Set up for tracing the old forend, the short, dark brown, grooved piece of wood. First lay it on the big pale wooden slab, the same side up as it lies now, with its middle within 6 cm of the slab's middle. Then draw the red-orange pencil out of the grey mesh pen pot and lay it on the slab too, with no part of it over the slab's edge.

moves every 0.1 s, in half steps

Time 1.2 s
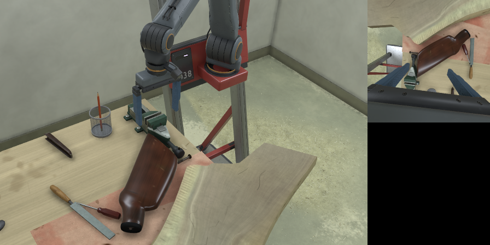C539 R489720531500600500418500442128e536625622

R500500500500500500495
R486506504
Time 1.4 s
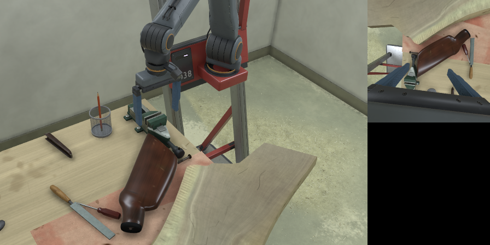C539 R488721531500600500418500442128e536625622

R465518509500498500487
R441532515500496500500
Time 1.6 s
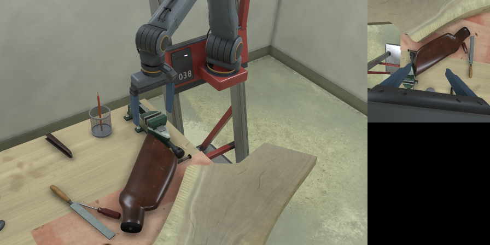C539 R485722532500600500419500442115e535625621

R422542521500494500492
R409548523500492500500
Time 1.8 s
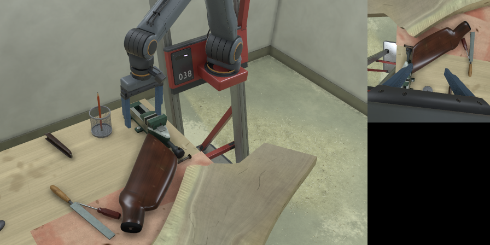C539 R474728534500600500420500440107e531627619

R406548524500492500492
R406548524500492500500
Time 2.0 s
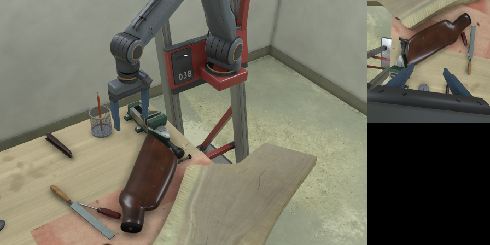C539 R464733537501600500422500437099e526629617

R408548525500492503491
R408548525500492503500
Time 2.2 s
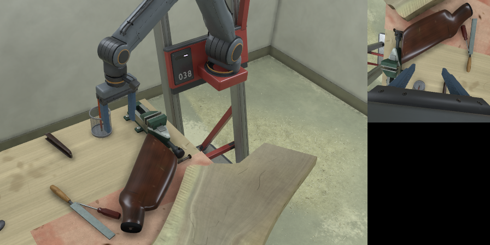C539 R454739539500600500424500435090e520632615

R406550524499492501492
R406550524500492500500
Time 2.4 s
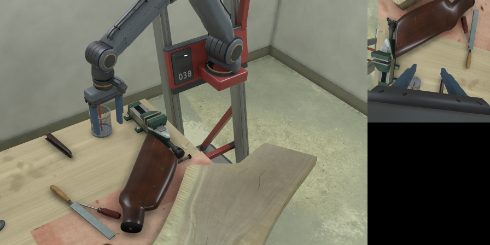C539 R444744542501600500426500432082e514635613

R408550525501492501492
R406550524500492503500
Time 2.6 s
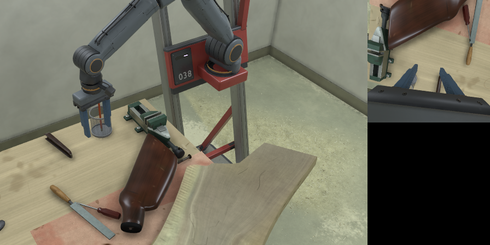C539 R433750544501600500429501430074e507639611

R406548524499492501496
R408548525499492501500
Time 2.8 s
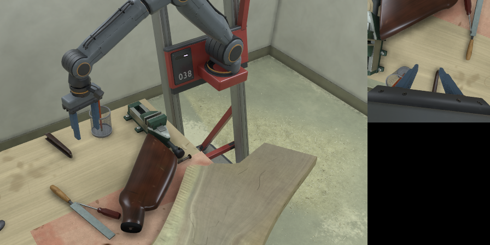C539 R423755547501600500431500428070e500644609

R408550525500492503500
R411546522500492503500
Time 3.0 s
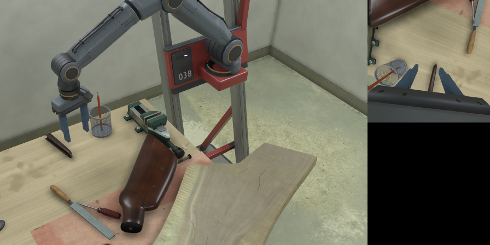C539 R413760549500600500433500426070e493650608

R418542520
R434534516
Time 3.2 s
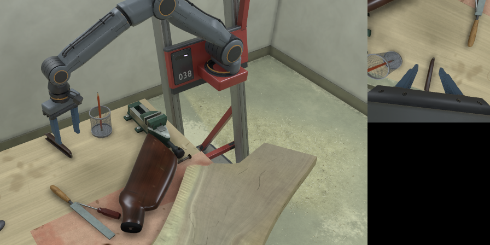C539 R405764551500600500434500425070e487656607

R455524511
R476512506
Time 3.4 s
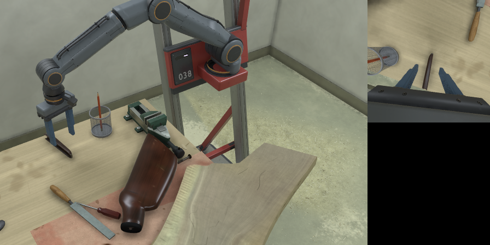C539 R401767552500600500434500425070e483659607

R489504503
hold
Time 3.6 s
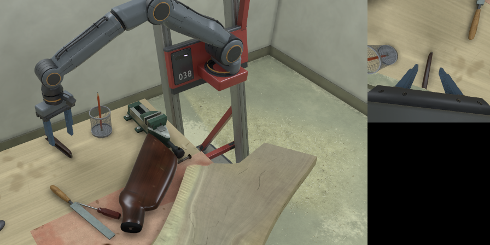C539 R400767552500600500434500425070e483660607

hold
R501502501500500500489
R492512509
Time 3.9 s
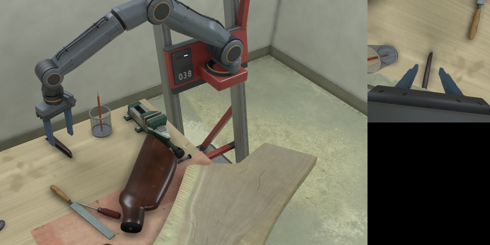C539 R400767552500600500434500425070e483660607

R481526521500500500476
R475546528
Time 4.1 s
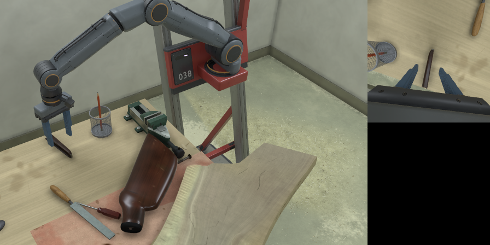C539 R397771555500600500434500425068e481662607

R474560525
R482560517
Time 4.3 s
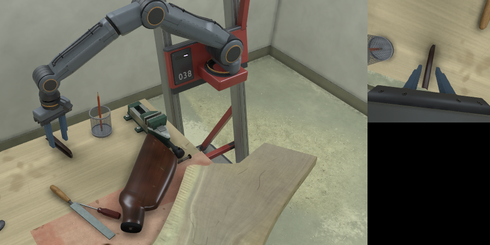C539 R394778558500600500434500425046e478665608

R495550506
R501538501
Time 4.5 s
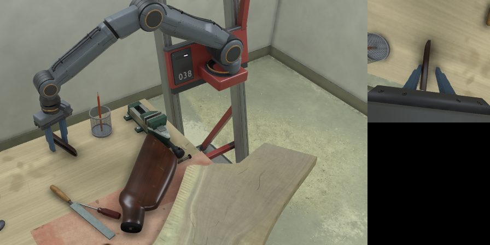C539 R394783558500600500434500425046e476667607

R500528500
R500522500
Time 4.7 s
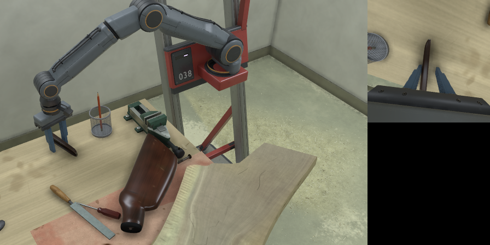C539 R394783558500600500434500425046e476668607

hold
R501524501
hold
R504522501500500500497
R512514508500492500500
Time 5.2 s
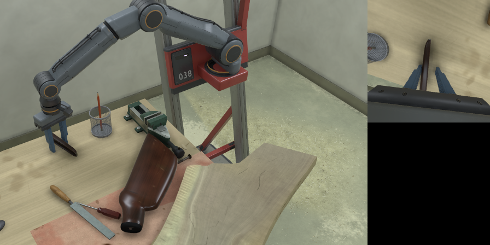C539 R394783558500600500434500425045e476668607

R521506513500486500500
R519504515501490499500
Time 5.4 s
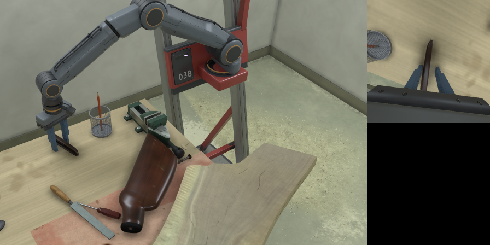C539 R396783560500600500438500421043e477666608

R510504507500496500497
hold
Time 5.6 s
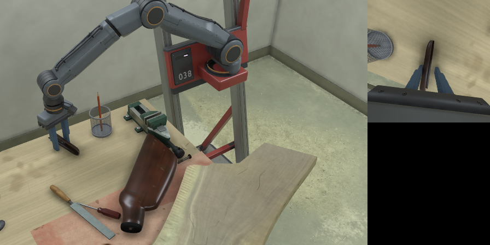C539 R396783560499600500439499421040e478665608

R503504503501500499497
hold
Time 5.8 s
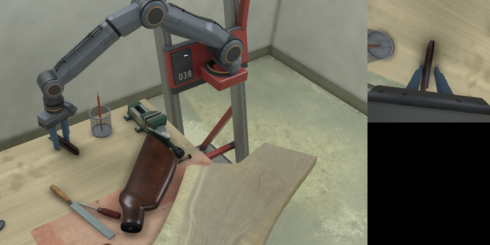C539 R396783560500600500439500421037e478665608

R501504501500500500497
hold
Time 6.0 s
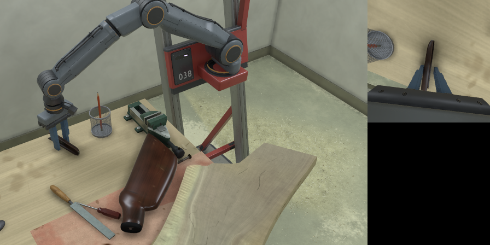C539 R396783560499600500439499421033e478665608

R501504501501500499497
hold
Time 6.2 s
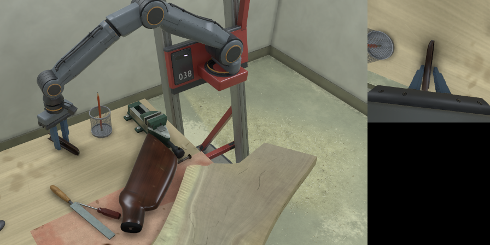C539 R396783560500600500439500421031e478665608

R501504499500500500497
hold
